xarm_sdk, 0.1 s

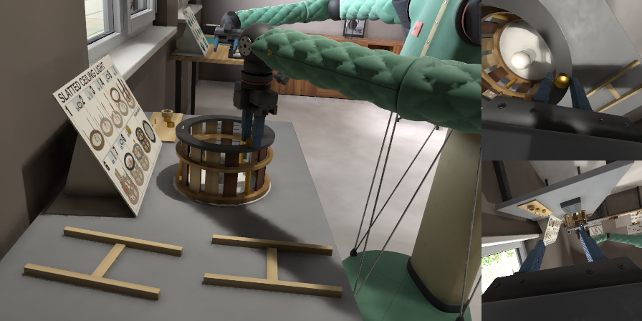R 702 -524 973, 15 89 -42, -99 17 1, 66. L 674 336 919, 0 0 -100, -42 91 0, 34. Camera 791 1214 1259, -10 -91 -41, -99 8 8
right.set_servo_cartesian([701.8, -524.0, 972.7, 179.0, 64.9, -100.7])
right.set_gripper_position(513)
left.set_servo_cartesian([674.3, 335.8, 919.4, 179.8, -0.2, -154.9])
left.set_gripper_position(261)

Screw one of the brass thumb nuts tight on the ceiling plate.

right.set_servo_cartesian([701.9, -524.1, 972.7, 179.0, 64.9, -100.7])
left.set_servo_cartesian([674.1, 335.6, 919.3, 179.7, -0.2, -126.4])
